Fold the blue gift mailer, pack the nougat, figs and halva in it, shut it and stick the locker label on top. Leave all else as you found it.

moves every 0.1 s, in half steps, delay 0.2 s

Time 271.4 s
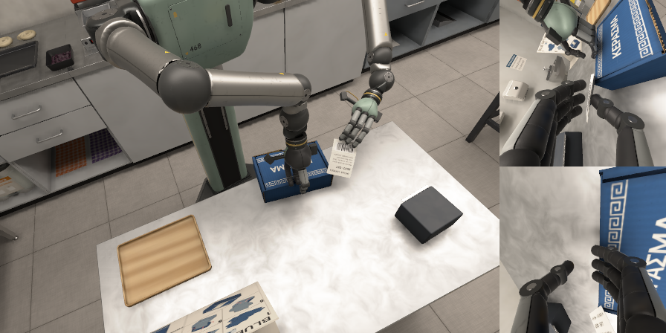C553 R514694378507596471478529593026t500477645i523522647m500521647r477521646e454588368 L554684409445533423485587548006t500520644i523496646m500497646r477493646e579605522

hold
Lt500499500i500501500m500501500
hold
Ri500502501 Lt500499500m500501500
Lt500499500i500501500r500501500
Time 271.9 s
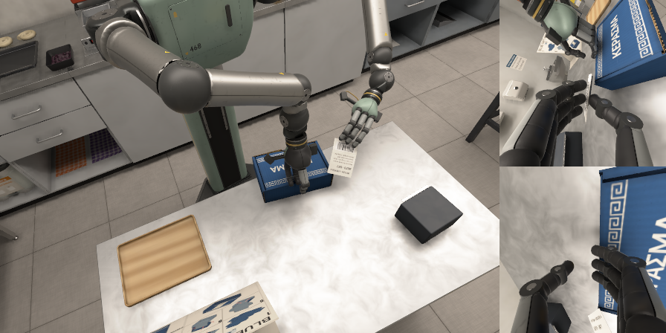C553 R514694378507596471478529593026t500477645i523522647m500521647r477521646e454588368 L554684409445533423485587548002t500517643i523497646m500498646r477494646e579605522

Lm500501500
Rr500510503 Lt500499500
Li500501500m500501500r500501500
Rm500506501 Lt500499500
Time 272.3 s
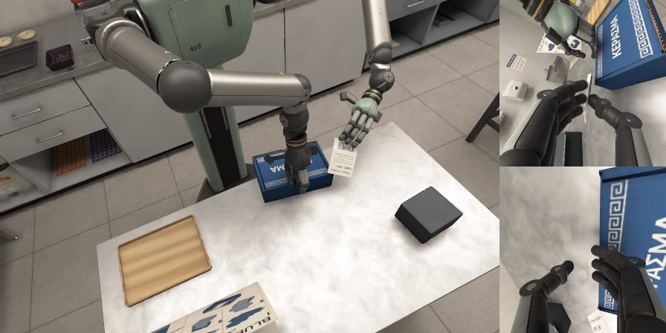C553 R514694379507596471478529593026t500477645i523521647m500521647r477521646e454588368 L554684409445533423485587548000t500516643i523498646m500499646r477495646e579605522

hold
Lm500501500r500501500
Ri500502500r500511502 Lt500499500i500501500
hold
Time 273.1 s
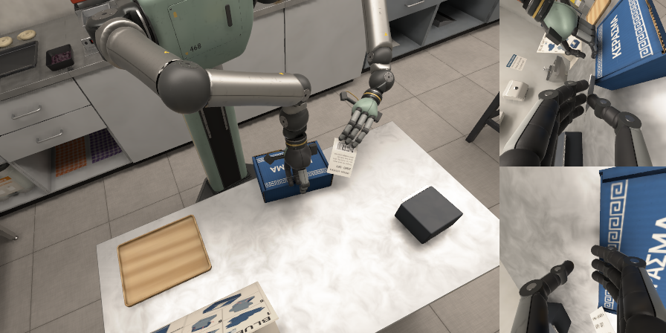C553 R514694379507596472478529593027t500477645i523522647m500522647r477522647e454588368 L554684409445533423485587548000t500516644i523499646m500499646r477496646e579605522

R486486572m500496499r500494498e531472531 L488450494502490494500
R482502586m500495499r500491498e537492535 L480462487502480490500m500502499r500501500
R484512578e533506531 L475474479504470484500i500501500
R491526544e523520519 L471482473506466482500m500503499
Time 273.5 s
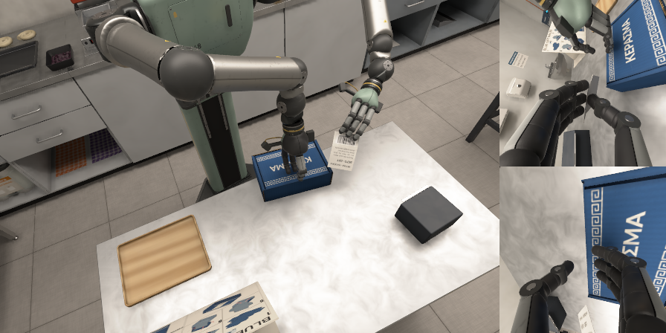C553 R512689389507596472477529593029t500477645i523522647m500524647r477527648e456582371 L553673408451535420485587548000t500515644i523500646m500499647r477497646e578601528

R494534510 L469486471506466482500t500498500
R499524478500498500500 L469488471506464482500r500501500
R503506460 L473490475506468484500i500501500
R503504448500496500500 L482494486504480490500t500497499
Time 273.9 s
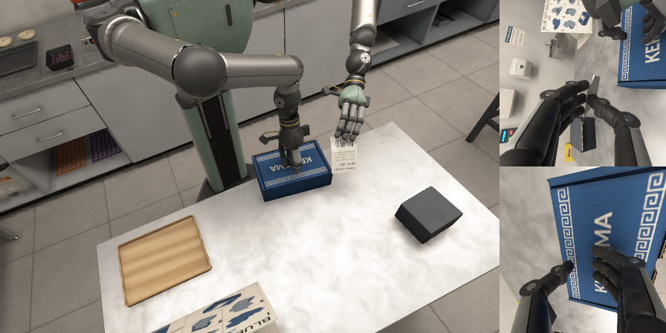C553 R510694397506596471477529593026t500477645i523521647m500521646r477521646e461585375 L548670402477544413485587548000t500515644i523501646m500500647r477498646e577600530

R505504444 Lr500501500
R505504446498496500500 Li500501499
R505504444498496500500e479510481 L500500500
R503504444498496500500
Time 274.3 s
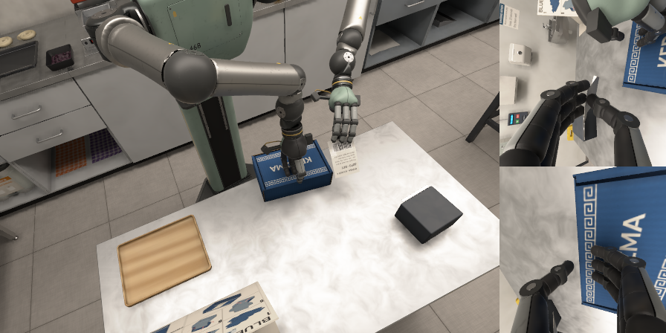C553 R512694387507596472475529592026t500477645i523521646m500521646r477520646e457585372 L545669399490547412485587548000t500515644i523501646m500499647r477499646e578602526

R503506444m500501501r500502501
R503504446498496500500
R503492452r500501500
R493466464502498500500r500499500
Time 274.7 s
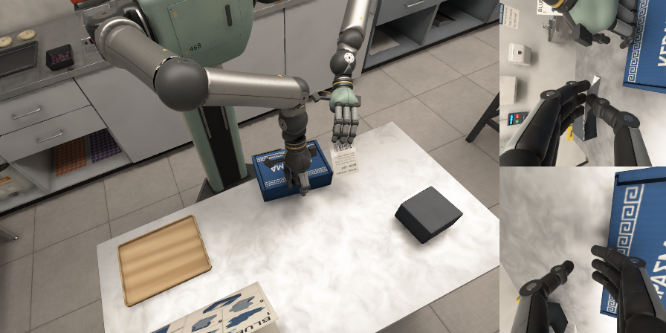C553 R514695375508596472472529592027t500477645i523521647m500522647r477521647e453586368 L545669399490547412485587548000t500515644i523502645m500499647r477499646e578602526

R481444468504500500500r500499500
R465452455508500500500
R452474437510500502500
R448484427512500504500
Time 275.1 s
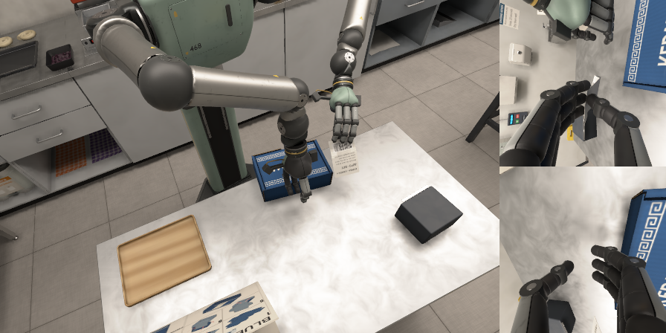C553 R512687367508596474471527592027t500477645i523521647m500522647r477521647e448582364 L546669399490547412485587548000t500515644i523502645m500499647r477499646e578602527

R448486425512500504500e447486475
R450486429512500504500
R454484435510500504500 Lm500504498
R467490457
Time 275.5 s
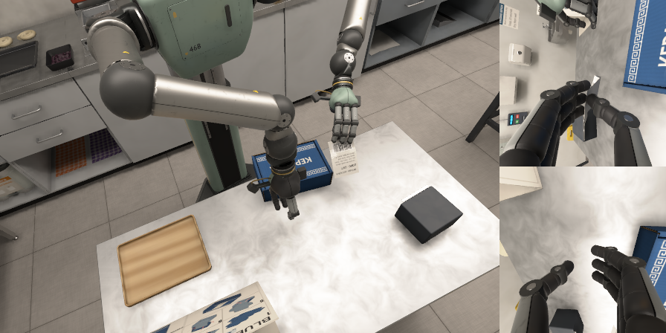C553 R502684351506598482470519594027t500477645i523521647m500522647r477521647e434578357 L545669399490547412485587548000t500515644i523502645m500499647r477499646e578602527

R488496486502500500500
hold
R498498502
R498500508t500498501i500502500m500501500r500502500
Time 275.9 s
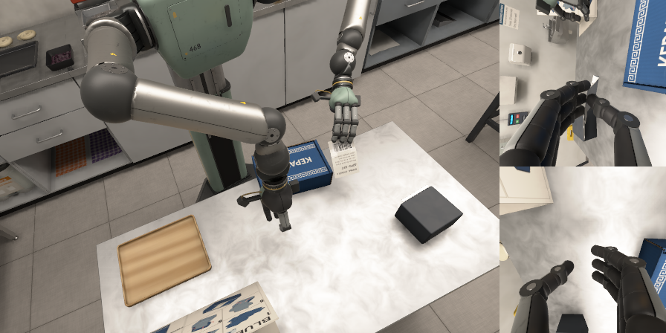C553 R497682343504599486470514594027t500477645i523521647m500522647r477521647e427577354 L545669399490547412485587548000t500515644i523502645m500500647r477499646e578602527

R501500532498500496500t500497501m500502500r500503500
R504500560496500492500t500498501m500501500r500502500
R506498576494500490500t500496500i500504500m500504500r500504500
R508498576494500488500t500499500i500501500m500501500r500501500
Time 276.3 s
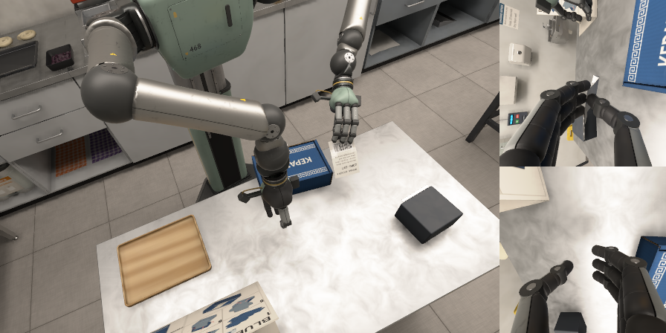C553 R498682348506599485470516594029t500476645i523523647m500523647r477523647e427577354 L546669399490547412485587548000t500515644i523502645m500500647r477499646e578602527

R510500576494500488500t500496500i500504500m500504500r500504500
R508502576496500490500t500499500i500500499m500500499r500501500
R508500576496500490500t500496500i500504500m500504500r500504500e524500509
R508500576494500488500t500499500i500501500m500501500r500500499e534498515
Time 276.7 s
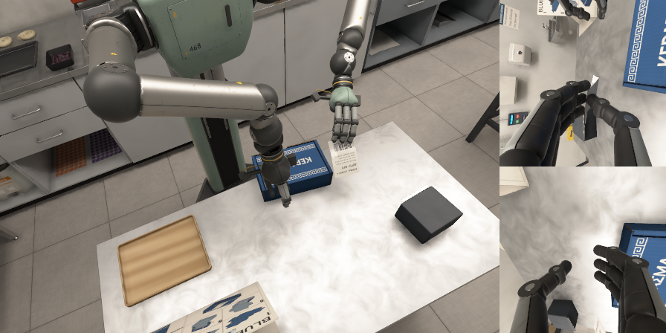C553 R500682364514597481472523593034t500473645i523526647m500525647r477525647e428577354 L545669399490547412485587548000t500515644i523502645m500500647r477499646e578602527

R506500576494500488500t500496500i500504500m500504500r500503500
R506500576496500490500t500499500i500501500m500501500r500501500
R508500576496500490500t500496500i500504500m500504500r500504500
R508500576494500490500t500499500i500501500m500501500r500501500
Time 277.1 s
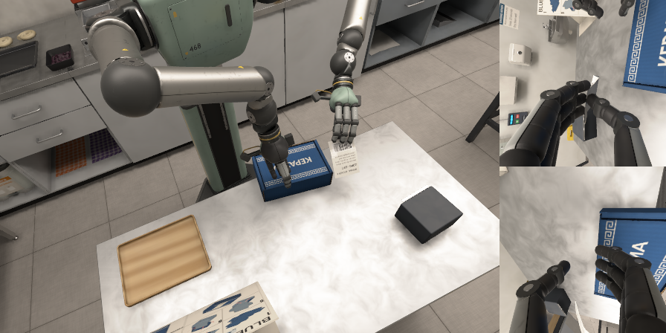C553 R502683380522595477474529592039t500471645i523528647m500528647r477527647e435577357 L546669399490547412485587548000t500515644i523502645m500500647r477499646e578602527

R508498576494500490500t500496500i500504500m500504500r500504500
R508500578494500488500t500499500i500501500m500501500r500501500
R510502584494500488500t500496500i500504500m500504500r500504500e574490558
R510508590496500490500t500493500i500506500m500506500r500507500e584482578
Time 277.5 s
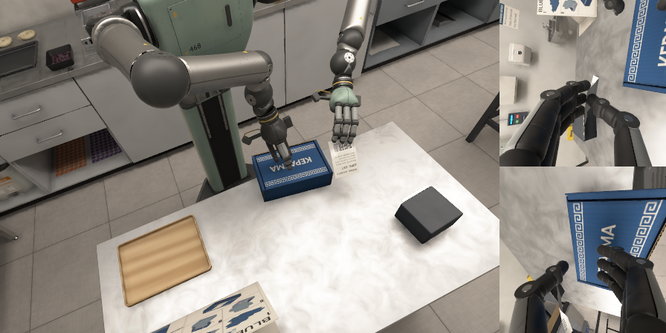C553 R504683397528592473477534591044t500468645i523530647m500530647r477530647e446579363 L546669399490547412485587548000t500515644i523502645m500500647r477499646e578602527

R508524578t500490500i500509500m500510500r500510500e570504568
R504540562t500490500i500509500m500510500r500510500e551536549
R499552532i500507500e529560521
R498556504
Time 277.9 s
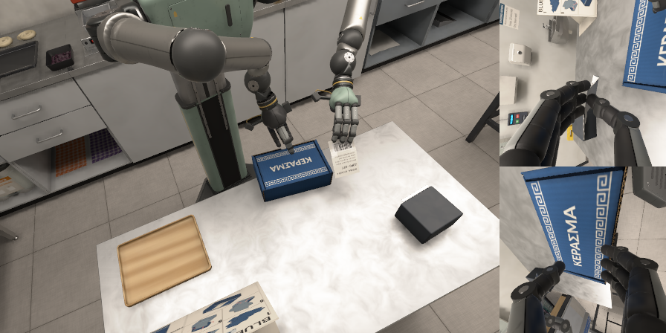C553 R506687414533590470479538590058t500462645i523537647m500537647r477537647e462578378 L546669399490546412485587548000t500515644i523502645m500500647r477499646e578602527

R499540474
R503518456
R507504446
R507500444
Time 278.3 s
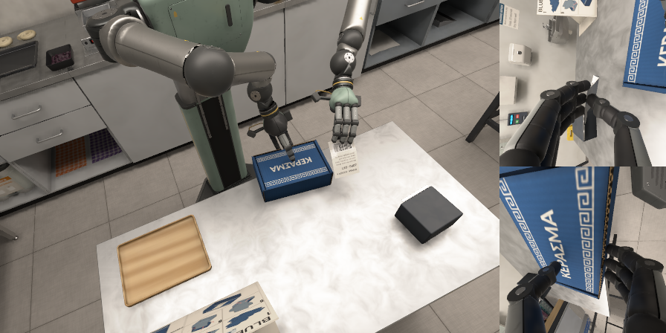C553 R507697413533590470479537590068t500457645i523543647m500542647r477542647e465588379 L545669399490547412485587548000t500515644i523502645m500500647r477499646e578602526

R506500442i500499500
R508498440
R508498440m500499500e471488475
R508498442i500498500
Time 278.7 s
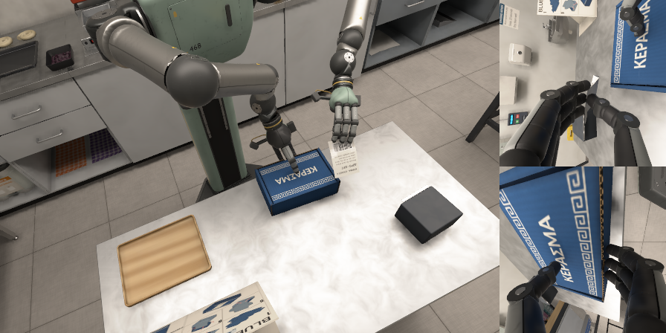C553 R509697401533590471479537590068t500457645i523543647m500543647r477543647e457587372 L545669399490547412485587548000t500515644i523502645m500500647r477499646e578602527

R507498446i500499500
R505496448
R497486480r500499500
R490472512
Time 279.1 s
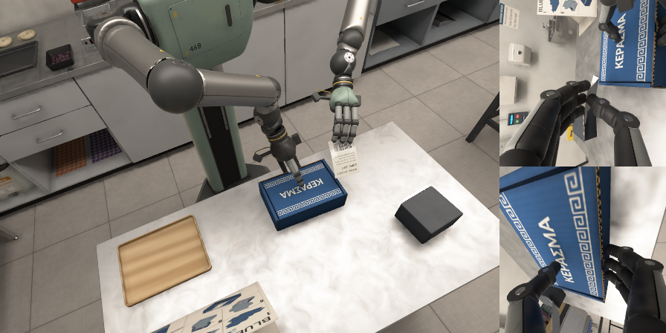C553 R512697388533590471479537590068t500456645i523543647m500543647r477543647e450585366 L546669399490547412485587548000t500515644i523502645m500500647r477499646e578602527

R489454520
R490444506
R493450476502500504500
R497464446504500510500e466466485
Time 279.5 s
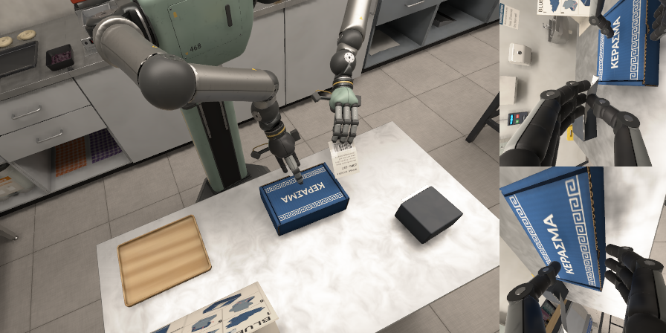C553 R510690389533590471479537590068t500456645i523542647m500542647r477542647e448581365 L546669399490547412485587548000t500515644i523502645m500500647r477499646e578602527

R502480422506500514500e461478481
R504490406508498518500e468492483
R505496400510498518500e476498487
R505498402510500518500
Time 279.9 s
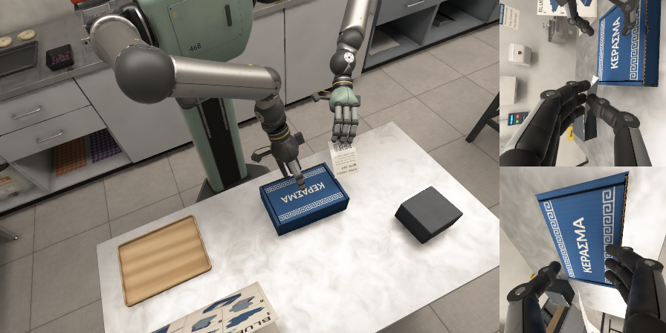C553 R511683376526593474476532591068t500456645i523542647m500542647r477542647e441574362 L545669399490547412485587548000t500515644i523502645m500500647r477499646e578602527

R505498402508500518500
R505498402508500518500
R505496402510500518500
R504498410508500516500
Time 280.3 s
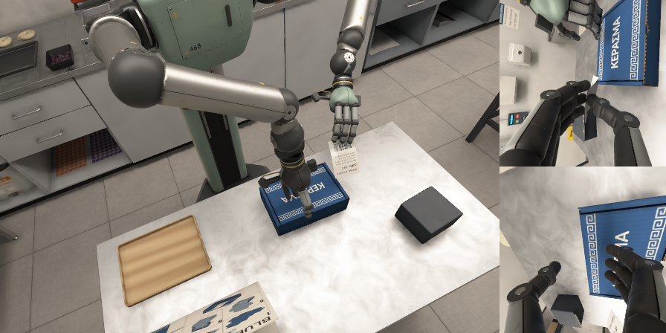C553 R513683354513597481471522593068t500456645i523542647m500542647r477542647e438575360 L545669399490547412485587548000t500515644i523502645m500500647r477499646e578602527

R503498444504500510500
R498498482
hold
hold
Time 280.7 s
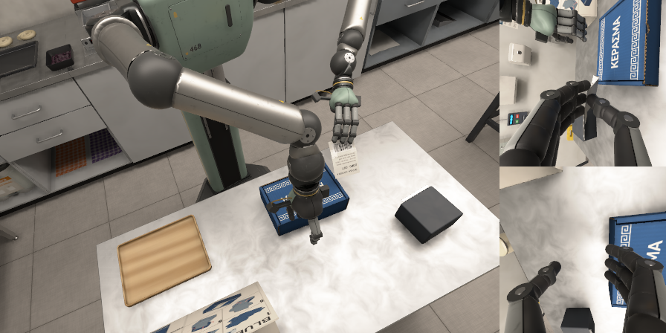C553 R514683339504599487469513594068t500456645i523542647m500542647r477542647e445578363 L546669399490547412485587548000t500515644i523502645m500500647r477499646e578602527

hold
R498498500
hold
R496498500
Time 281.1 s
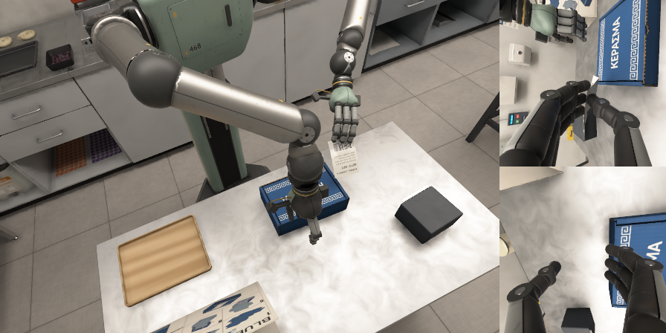C553 R514683339504599486469514594068t500456645i523542647m500542647r477542647e445578363 L545669399490547412485587548000t500515644i523502645m500500647r477499646e578602527

hold
hold
hold
L465500475500496498500
L433502450500492498500e522530411
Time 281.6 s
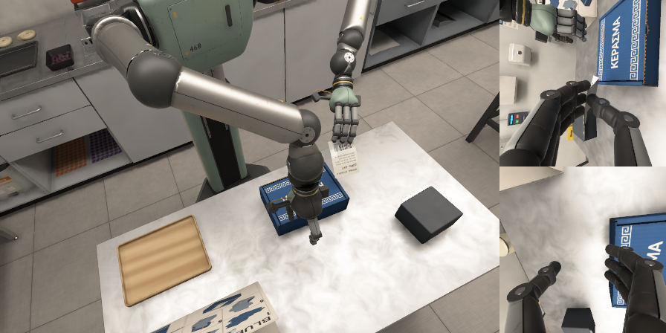C553 R514683339504599486469514594068t500456645i523542647m500542647r477542647e445578363 L545669399490547412485587548000t500515644i523502645m500500647r477499646e578602527

L416504440502490498500e521536387
L416504440502490496500
L416504442502490496500
L421506446500490496500
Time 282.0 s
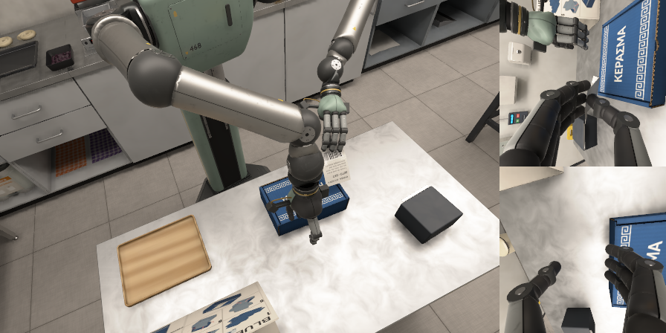C553 R514683339504599486469514594068t500456645i523542647m500542647r477542647e445578363 L535670390495547412484587547000t500515644i523502645m500500647r477499646e582607512

L437520462500492498500
L453538477500494498500e478548431
L474544499
R500500504 L484546518
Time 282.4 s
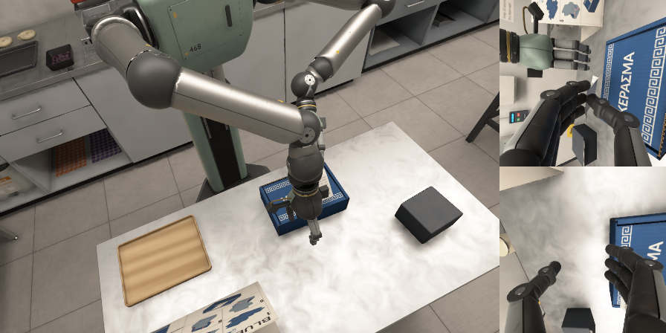C553 R514683339504599486469514594068t500456645i523542647m500542647r477542647e445578363 L519673378502548412483586547000t500515644i523502645m500500647r477499646e580618489

R515504520500498500500 L489546528
R531506535500496500500 L489542528
R539508543500496500500e543510529 L491540524
R537508539500496498500 L492536518
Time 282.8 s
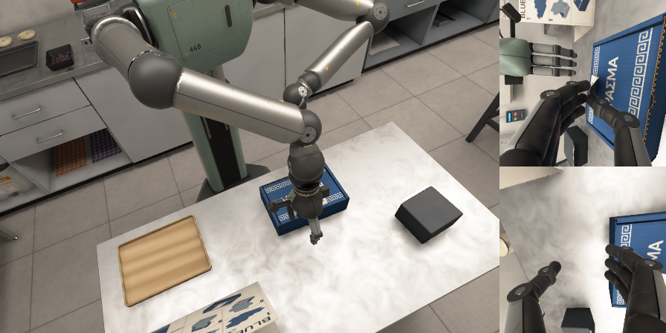C553 R515683340504599486469514594068t500456645i523542647m500542647r477542647e446579364 L515683381503548412483587547000t500515644i523502645m500500647r477499646e577627486

R523506523 L494520510
L494506504
R496498500500500500500
hold
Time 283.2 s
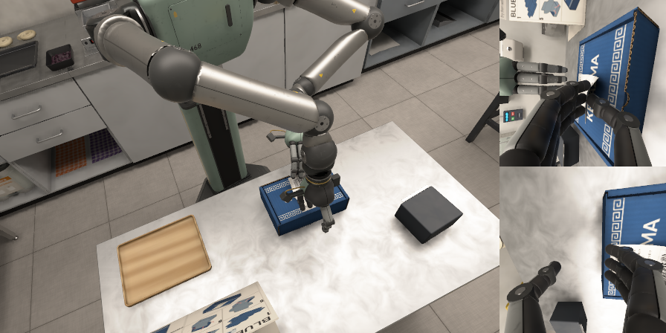C553 R523686348505599487466514593068t500456645i523542647m500542647r477542647e452580368 L514690385503548412483587547000t500515644i523502645m500500647r477499646e575632487

R498502504 L498498502
R512520518500502500500
R523538529500504500500
R517542522e522550513
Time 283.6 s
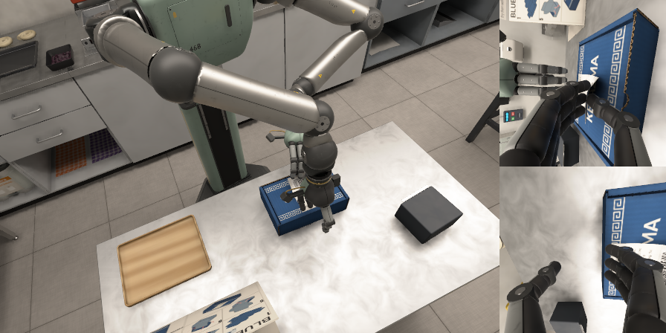C553 R523686348505599487466514593068t500456645i523542647m500542647r477542647e453580368 L513690385503548412483587547000t500515644i523502645m500500647r477499646e575632487

R504536508e510542504
R496520500e504522500
R494514502m500501500e504516502
R492514508r500501500 L496500500
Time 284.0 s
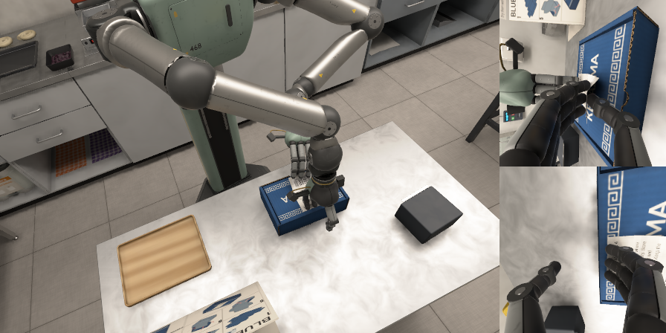C553 R527693352504599487468513594067t500456645i523542646m500542646r477541646e457588371 L514690385503548412483587547000t500515644i523502645m500500647r477499646e575632487

R490514514500500500500r500502501
R489514520500500502500i500503501m500503501r500503501
R487512526500500502500m500505501r500505501
R487512528i500506501m500507501r500508501
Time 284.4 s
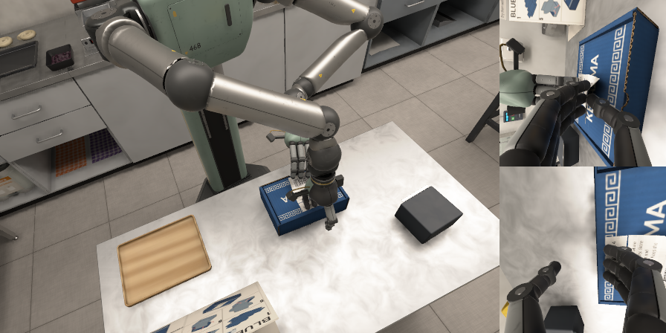C553 R526693353504599489468512594064t500456645i523539646m500539646r477539646e456589370 L514690385503548412483587547000t500515644i523502645m500500647r477499646e575632487

R489512524500500500500i500507501m500508501r500509501 Lm500502499
R490512518m500508501r500510501 Lt500499500m500501500
R492512510i500508501m500508501r500510501 Lt500501500m500499500
R494512508500498502500i500508501m500509501 Li500499500r500499500
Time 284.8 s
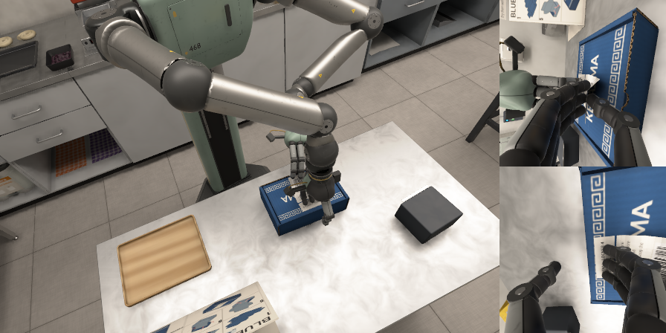C553 R525694357504599490468511594065t500456645i523539646m500539646r477538646e455588370 L513690385503548412483587547000t500515644i523502645m500499647r477499646e575632487

R494512506i500509501r500510502 Lt500502500i500498500m500499500r500498500
Rm500508501 Lt500502500m500498500
Rr500509501 Lt500504500i500496500m500496500r500496500
Lt500508500i500490500m500491499r500491500
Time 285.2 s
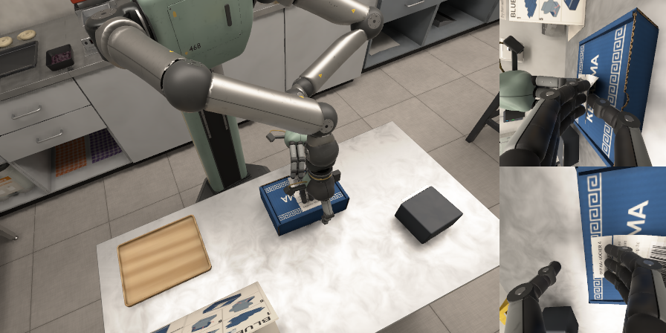C553 R525694358503600491468510594067t500456645i523542647m500542647r477541646e456588370 L513690385503548412483587547000t500515644i523501645m500499647r477499646e575632487

Ri500504500 Lt500511500i500486501m500488500r500486501
Lt500511500i500485501m500487500
Lt500509500
Ri500503499m500504500 Lt500507500i500494501m500495500
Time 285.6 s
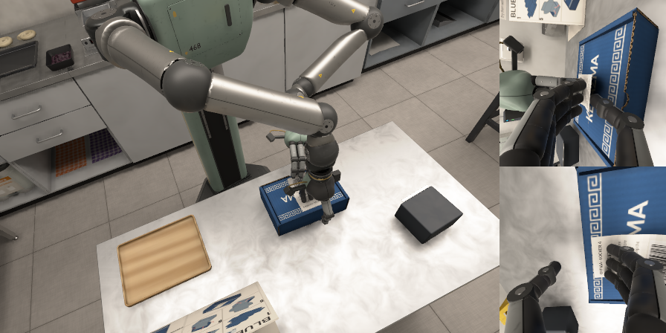C553 R525693358503600491468509594070t500456645i523544647m500544647r477542647e456588370 L514690385503548412483587547012t500522644i523493645m500492646r477491646e575632487

Ri500502499r500509500
Ri500500499 Lt500502501r500499500
Ri500497500m500504500 Lt500500501
Ri500496500m500503500 Lt500498501
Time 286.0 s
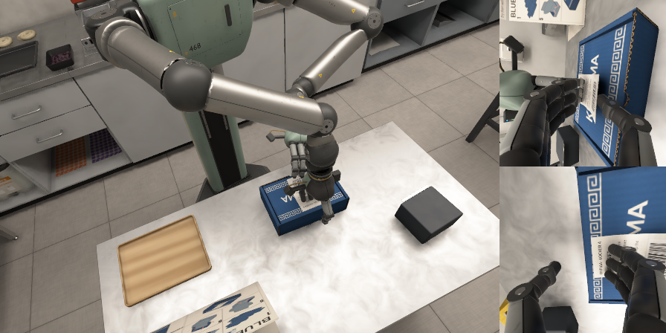C553 R525694358503600491468509594069t500456645i523547646m500543647r477542647e455588370 L514690385503548412483587547030t500531644i523483646m500483647r477483647e575632487

Lt500497500
Lt500496500
Lt500496500
Rm500502501 Lt500496500
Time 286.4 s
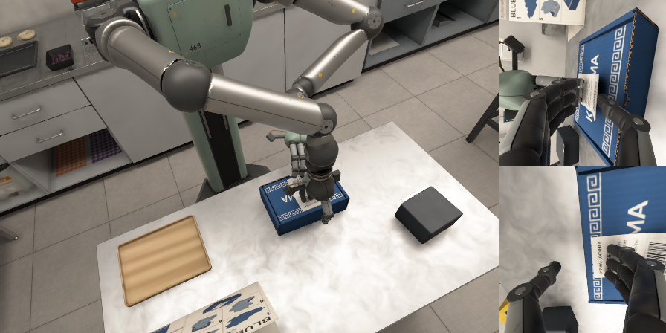C553 R525694358503600491468509594069t500456645i523544646m500543646r477542646e455588370 L514690385503548412483587547029t500530645i523483647m500483647r477483647e575632487

Lt500497500
hold
Lt500498500
Rm500502501r500509501
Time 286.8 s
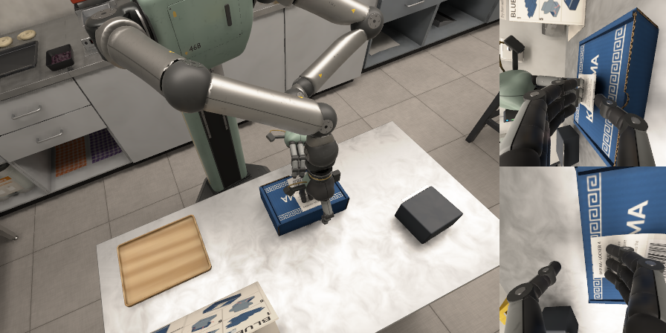C553 R525694358503600491468509594069t500456645i523543646m500543646r477542646e455588370 L514690385503548412483587547025t500526645i523483647m500483647r477483647e575632487

hold
hold
Lt500501500
hold
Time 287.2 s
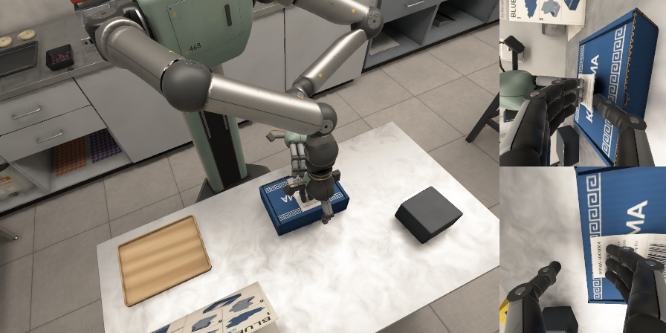C553 R525694358503600491468509594069t500456645i523543646m500543647r477543646e455588370 L514690385503548412483587547024t500524645i523483647m500483647r477483647e575632487

Rr500508501
Rm500501501
Lt500501500
hold
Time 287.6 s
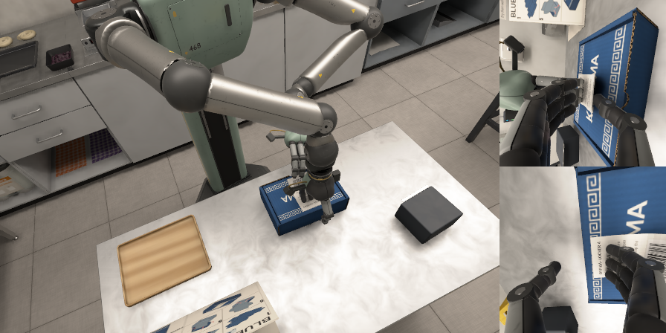C553 R525694358503600492468509594069t500456645i523543646m500543647r477543647e455588370 L514690385503548412483587547024t500525645i523483647m500483647r477483647e575632487

hold
Lt500501499
hold
Rm500501500
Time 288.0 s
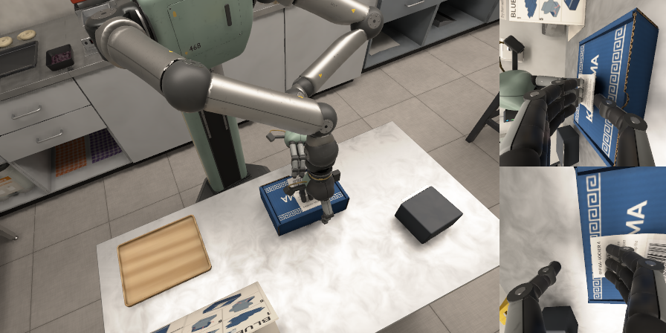C553 R525694358503600492468509594068t500456645i523543646m500543647r477543647e455588370 L514690385503548412483587547025t500525645i523483647m500483647r477483647e575632487

hold
hold
hold
Lt500500501
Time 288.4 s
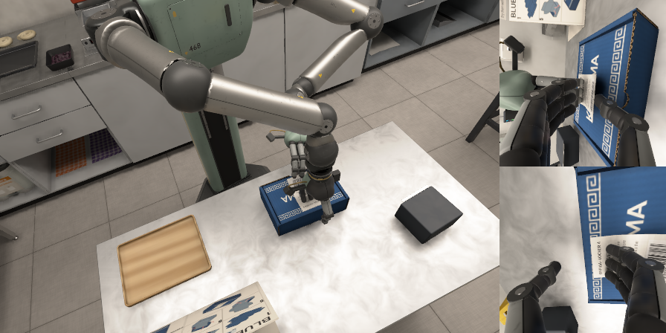C553 R525694358503600492468509594068t500456645i523543646m500543647r477543647e455588370 L513690385503548412483587547026t500526644i523483647m500483647r477483647e575632487

hold
Rr500507500
hold
hold
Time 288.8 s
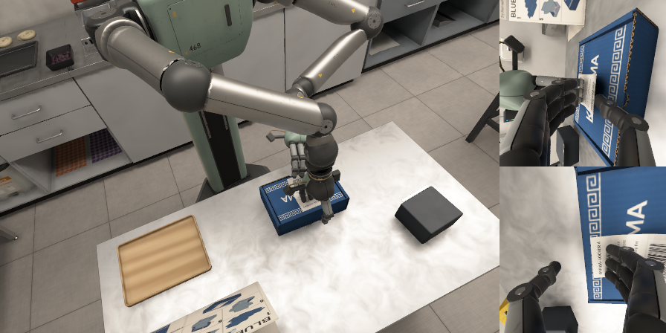C553 R525694358503600492468509594068t500456645i523543646m500543647r477543647e455588370 L513690385503548412483587547026t500526645i523483647m500483647r477483647e575632487

R494512504r500507501
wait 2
Lt500499500
Rm500501501
hold
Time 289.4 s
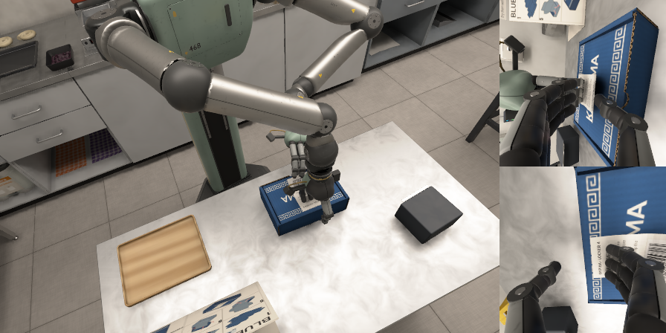C553 R525694358503600492468509594068t500456645i523543646m500542646r477542646e455588370 L514690385503548412483587547026t500526645i523483647m500483647r477483647e575632487

hold
hold
L494492512e502496500
L489486524e502498506
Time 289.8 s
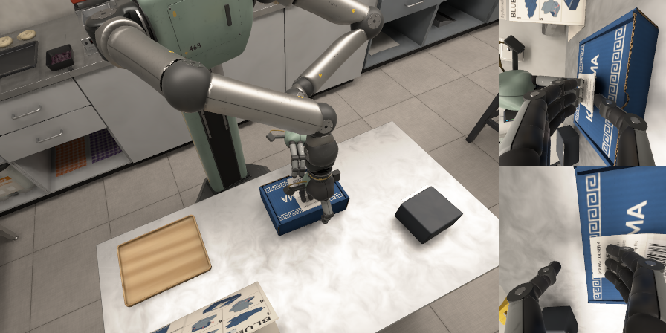C553 R525694358503600492468509594068t500456645i523543646m500542646r477542646e455588370 L514690385503548412483587547025t500525645i523483647m500483647r477483647e575632487

Rm500500501 L485488532
R494512500494500500500r500504501 L481494541
Rm500493500r500499501 L481496547
Rm500491500r500495501 L485496542
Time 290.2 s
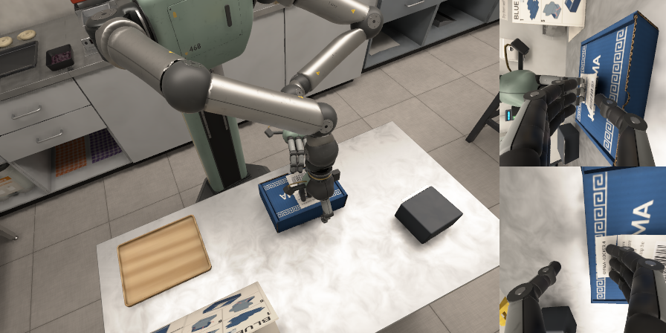C553 R524694359503600493467508594075t500456645i523543646m500550647r477551646e455588370 L512689389503548412483587546027t500527646i523483647m500483647r477483647e575632489

Rm500490500r500493501 L491498522500498500500t500498500
Rm500492500r500492501 Lt500498500
Rr500490501 Lt500497500
Rr500489501 Lt500497500
